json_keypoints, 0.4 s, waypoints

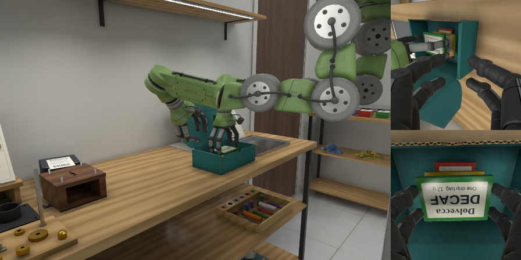R 523 21 68, -1 -1 -100, -1 100 -1, 94, tips 19 -56 147, 18 54 147, -18 54 147, -18 -56 147. L 513 193 160, 0 -64 -77, 0 77 -64, 30, tips 18 23 147, 18 -23 147, -18 -23 147, -18 23 147. Base. Camera -161 911 377, 68 -71 -20, -73 -69 -1
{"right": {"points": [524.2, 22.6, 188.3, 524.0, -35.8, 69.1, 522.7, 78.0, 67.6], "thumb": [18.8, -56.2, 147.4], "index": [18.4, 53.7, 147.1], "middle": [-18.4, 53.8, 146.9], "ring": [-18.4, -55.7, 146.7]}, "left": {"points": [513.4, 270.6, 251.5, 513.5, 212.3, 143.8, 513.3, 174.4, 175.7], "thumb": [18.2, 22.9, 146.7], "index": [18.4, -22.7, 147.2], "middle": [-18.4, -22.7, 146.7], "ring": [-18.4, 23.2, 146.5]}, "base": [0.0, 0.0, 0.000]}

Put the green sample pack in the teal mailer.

{"right": {"points": [525.0, 21.4, 157.3, 525.6, -28.8, 37.5, 524.5, 70.9, 37.2], "thumb": [18.8, -54.2, 147.4], "index": [18.4, 49.7, 147.1], "middle": [-18.4, 49.8, 146.9], "ring": [-18.4, -50.7, 146.7]}, "left": {"points": [513.2, 270.0, 251.8, 513.2, 211.9, 143.9, 513.0, 173.8, 176.0], "index": [18.4, -22.6, 147.2], "middle": [-18.4, -23.4, 146.0], "ring": [-18.4, 23.5, 146.6]}, "base": [0.1, 0.0, 0.000]}
